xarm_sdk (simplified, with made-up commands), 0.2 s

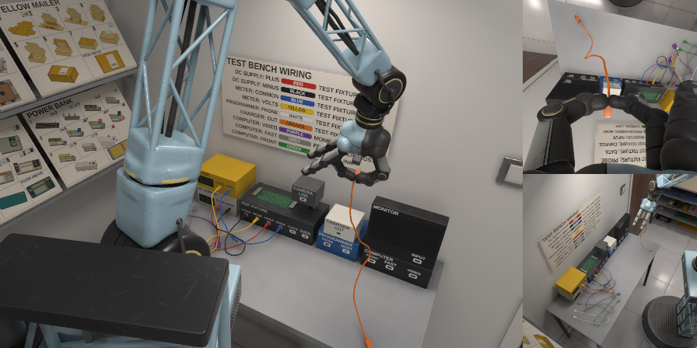R 480 -346 447, 20 4 -98, 26 96 9, 0, tips 0 -14 158, 30 118 163, 0 6 160, -30 125 157. Base. Camera -403 -237 975, 85 12 -52, 15 -99 2
arm.set_servo_cartesian([480.1, -346.1, 446.8, 174.8, 10.6, 164.1])
arm.set_gripper_position(0)
arm.move_thumb(0.0, -14.0, 157.5)
arm.move_index(30.3, 117.8, 162.9)
arm.move_middle(0.0, 6.4, 159.9)
arm.move_ring(-30.3, 124.8, 156.9)
base.move(0.0, 0.0, 0.0)

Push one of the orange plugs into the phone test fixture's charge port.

arm.set_servo_cartesian([477.2, -297.5, 400.7, 174.5, 10.4, 167.4])
arm.move_thumb(0.0, -8.8, 154.4)
arm.move_index(30.3, 122.8, 158.2)
arm.move_middle(0.0, -3.3, 154.0)
arm.move_ring(-30.3, 126.5, 155.7)
